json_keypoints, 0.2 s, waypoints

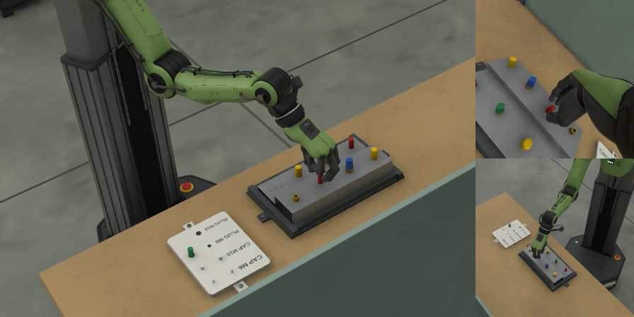R 645 -203 87, 0 0 -100, 99 -13 0, 23, tips 15 28 124, 24 66 125, 6 67 125, -10 40 65. Base. Camera 1246 -1347 1271, -44 61 -66, 85 52 -8
{"arm": {"points": [644.6, -202.9, 207.4, 623.5, -199.7, 87.4, 666.1, -205.5, 87.4], "thumb": [14.6, 28.2, 124.4], "index": [24.1, 66.0, 125.4], "middle": [6.3, 66.5, 125.4], "ring": [-9.7, 39.8, 65.3]}, "base": [0.0, 0.0, 0.000]}

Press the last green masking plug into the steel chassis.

{"arm": {"points": [634.1, -220.5, 218.6, 612.5, -216.2, 98.6, 655.7, -224.4, 98.6], "thumb": [14.7, 27.3, 124.6], "index": [24.1, 66.5, 125.5], "middle": [6.3, 67.0, 125.5], "ring": [-9.7, 40.7, 66.3]}}
